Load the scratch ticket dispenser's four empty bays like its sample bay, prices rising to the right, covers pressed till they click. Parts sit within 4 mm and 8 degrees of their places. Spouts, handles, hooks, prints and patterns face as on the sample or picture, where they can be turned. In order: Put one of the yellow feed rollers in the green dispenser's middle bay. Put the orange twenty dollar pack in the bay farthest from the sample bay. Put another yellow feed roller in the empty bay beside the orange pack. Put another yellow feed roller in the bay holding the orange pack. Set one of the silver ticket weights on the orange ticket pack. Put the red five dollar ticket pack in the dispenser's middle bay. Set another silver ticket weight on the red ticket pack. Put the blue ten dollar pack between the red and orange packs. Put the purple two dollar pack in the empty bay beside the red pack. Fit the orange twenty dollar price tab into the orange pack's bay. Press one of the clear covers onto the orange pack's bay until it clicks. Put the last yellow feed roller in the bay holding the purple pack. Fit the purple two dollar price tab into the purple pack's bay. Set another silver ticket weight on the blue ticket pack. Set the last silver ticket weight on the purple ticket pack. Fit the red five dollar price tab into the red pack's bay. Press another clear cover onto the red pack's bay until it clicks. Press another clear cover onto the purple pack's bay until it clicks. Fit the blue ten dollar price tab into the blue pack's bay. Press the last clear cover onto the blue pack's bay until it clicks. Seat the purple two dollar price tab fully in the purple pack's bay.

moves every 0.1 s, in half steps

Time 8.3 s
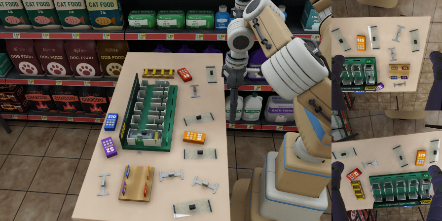C546 R558661498500600500476500403126t500426646i500574647e602589531 L538658411500600500494500400126t500575646i500426647e555586359

B537481531
B540479534
B543478537
B544478537
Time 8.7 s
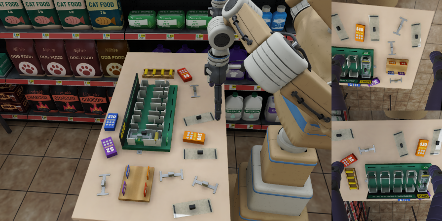C546 R536661503500600500486500401126t500426646i500574647e578589539 L526658414500600500504500400126t500575646i500426647e548586363

B544478537
B542479535
B540480534
B537482531
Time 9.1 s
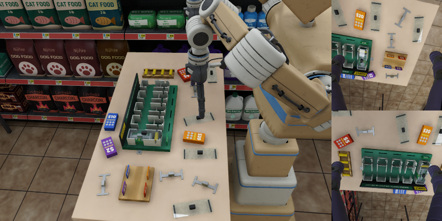C546 R514661505500600500496500400126t500426646i500574647e551588546 L512658416500600500514500401126t500575646i500426647e540586367

B532483527
B525486521
B519490516
B513494511
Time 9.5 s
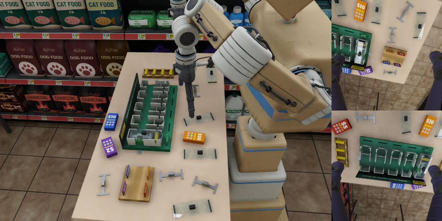C546 R501661506500600500502500400126t500426646i500574647e534588549 L504658417500600500520500402126t500575646i500426647e534586370

hold
hold
hold
hold
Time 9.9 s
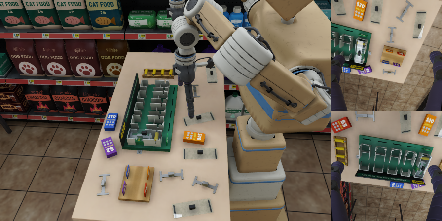C546 R500661505500600500503500400126t500426646i500574647e532588549 L504658416500600500520500402126t500575646i500426647e533586370

hold
hold
hold
hold
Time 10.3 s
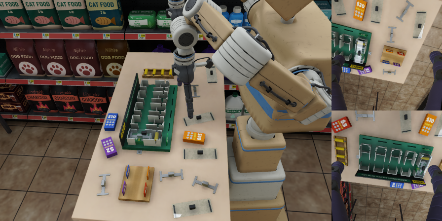C546 R500661505500600500503500400126t500426646i500574647e531588549 L504658416500600500520500402126t500575646i500426647e533586370

hold
R495516514500494500500t500512500i500488500e502502506
R486538535500486500500e507502514
R473566558500476502500t500511500i500489500e505508526
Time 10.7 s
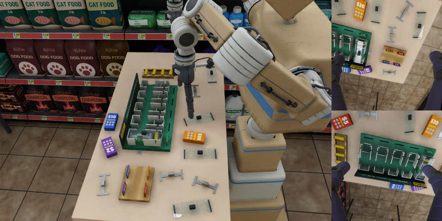C546 R498667510501600500509500400110t500436646i500563647e532589550 L504658416500600500520500402126t500575646i500426647e533586370

R464584574500464502500t500507499i500490499e494528536
R463594582500454504500t500506500i500489500e486544541
R461598586500446506500t500506500i500489500e483558545
R461598586502442506500t500506500i500488500e481570547
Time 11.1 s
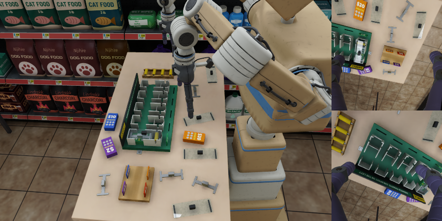C546 R489687527499600500542500409091t500444646i500551647e531596559 L504658416500600500520500402126t500575646i500426647e533586370

R459598586502438506500t500507500i500489500e479582545
R459598584502436506500t500507500i500489500e482588541
R459600586504434508500t500508500i500488500e486590537
R461600586506434508500t500508500i500488500e488592529
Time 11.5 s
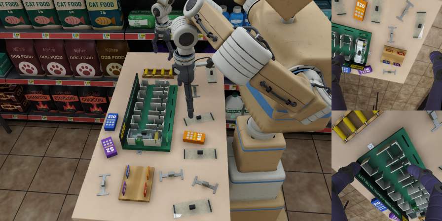C546 R480708544496600500577503437069t500453646i500538647e527614568 L504658416500600500520500402126t500575646i500426647e533586370

R461596584506438508500t500508500i500488500e489582517
R461598586504440506500t500508500i500488500e486580505
R459596584504444506500t500509500i500488500e484584497
R459594582504452506500t500512500i500494500e477586481
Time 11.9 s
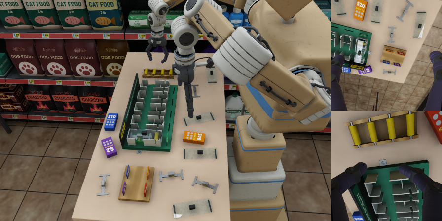C546 R472728562494600500596506473045t500463646i500525647e525630570 L504658416500600500520500402126t500575646i500426647e533586370

R462588576504460506500t500512500i500495500e474584465
R471568560504472506500t500512500
R482546539504484504500t500503499i500493498
R493520516502492504500t500509497i500483494
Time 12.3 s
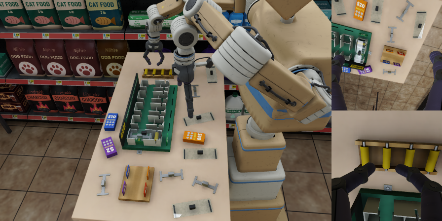C546 R466742574492600501599508491029t500474646i500520646e520644563 L504658416500600500520500402126t500575646i500426647e533586370

Rt500503499i500496499
Rt500510498i500491497
R504496498t500498501i500507502
R502500496t500499501i500508502
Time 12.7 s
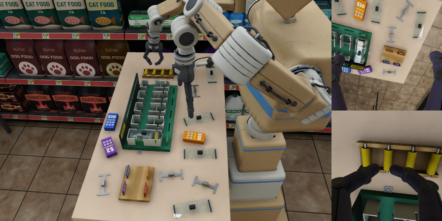C546 R466742574491600500599509491017t500480645i500513644e521645563 L504658416500600500520500402126t500575646i500426647e533586370

R502516492500502500500t500497502i500509503
R501532486t500500501
R501542488502502500500
R501544490
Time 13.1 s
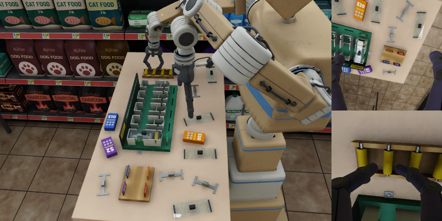C546 R465748572491600501599509491025t500478646i500520647e519650558 L504658416500600500520500402126t500575646i500426647e533586370

R502538496
R504530498
R504514498500500500500
hold
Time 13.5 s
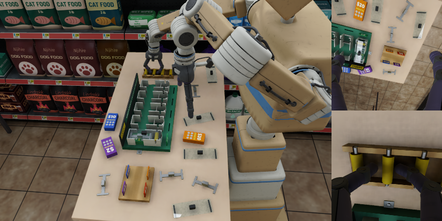C546 R464755572492600501599508490025t500479646i500520647e518658552 L504658416500600500520500402126t500575646i500426647e533586370

Ri500501500
hold
hold
hold
Rt500505500i500496500
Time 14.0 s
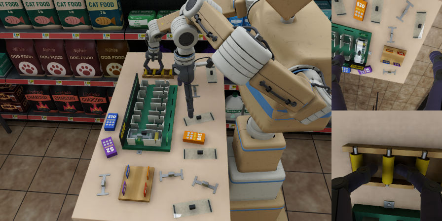C546 R464755572492600501599508490025t500478646i500520646e518659551 L504658416500600500520500402126t500575646i500426647e533586370

hold
Rt500505500i500495500
Rt500505500i500495500
Rt500505500i500499500
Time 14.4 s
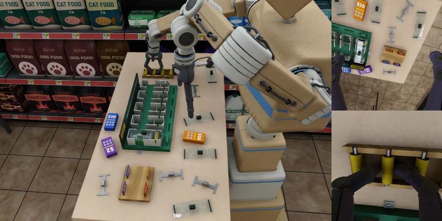C546 R464756572492600501599508490015t500485646i500517647e518659551 L504658416500600500520500402126t500575646i500426647e533586370

Rt500505500i500501500
Rt500502499i500494498
Rt500507496i500484494
Rt500512494i500475489
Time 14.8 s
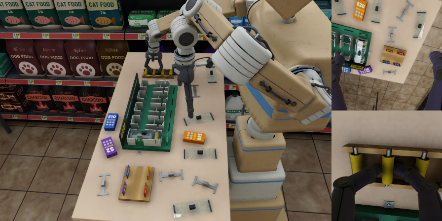C546 R464756572492600501599508490012t500487646i500515647e518659551 L504658416500600500520500402126t500575646i500426647e533586370

Rt500515493i500475488
R508482496i500476489
R506458496t500515493
R513438475500502502500
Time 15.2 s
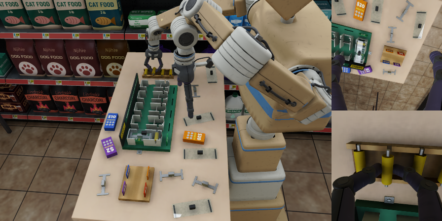C546 R464752572491600501599509490011t500487646i500514646e518655554 L504658416500600500520500402126t500575646i500426647e533586370

R519422439500502504500
R521420405500498508500
R523436380501498512500
R525460368501500514500
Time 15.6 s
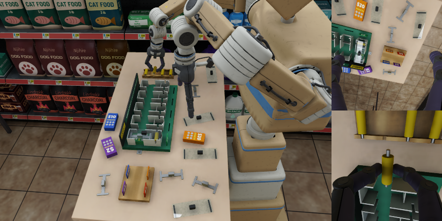C546 R468737552484599502598516490011t500487645i500514646e523642568 L504658416500600500520500402126t500575646i500426647e533586370

R526476360501500516500
R526488360501500516500
R526496360501498516500
R526498360501498516500
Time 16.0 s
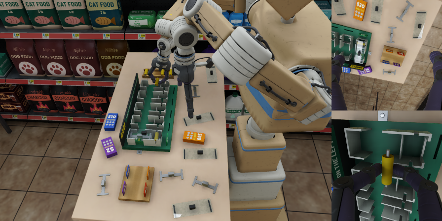C546 R472736524472596503596528491011t500487645i500514646e520642563 L504658416500600500520500402126t500575646i500426647e533586370

R526498360501500514500
R526500362501500514500e458516398
R525504368501500512500e464516392
R522512393500500508500e476520399
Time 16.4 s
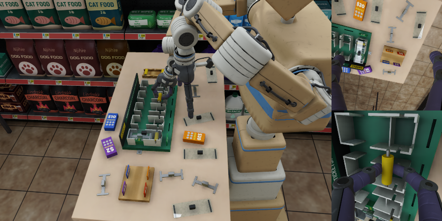C546 R476736500464593504593536491011t500487645i500514646e512646544 L504658416500600500520500402126t500575646i500426647e533586370

R516524427e488522429
R508526465e498522460
R503514488
hold
